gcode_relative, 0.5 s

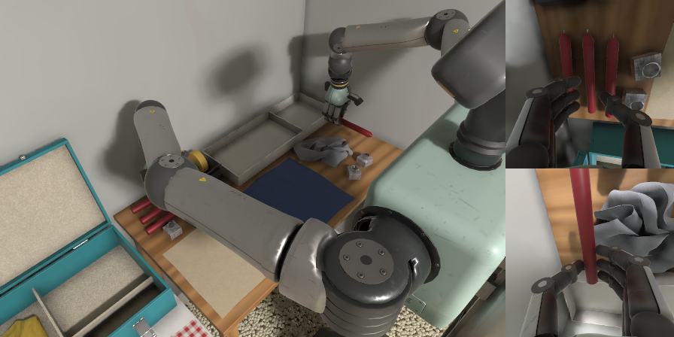R 565 -478 95, -1 -16 -99, 1 99 -16, 18, tips 0 -17 144, 23 17 146, 0 18 146, -23 19 146. L 727 179 79, 16 0 -99, -98 12 -16, 29, tips 0 24 145, 23 -22 147, 0 -22 146, -23 -22 146. Base. Camera -5 495 886, 53 -50 -69, -70 -71 -3

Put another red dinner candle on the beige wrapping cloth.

T1 G91 G1 X0.0 Y0.0 Z0.0 A0.0 B0.0 C0.0 S2.7
T2 G91 G1 X7.2 Y-0.3 Z-17.1 A-0.9 B-0.1 C6.1 S28.8
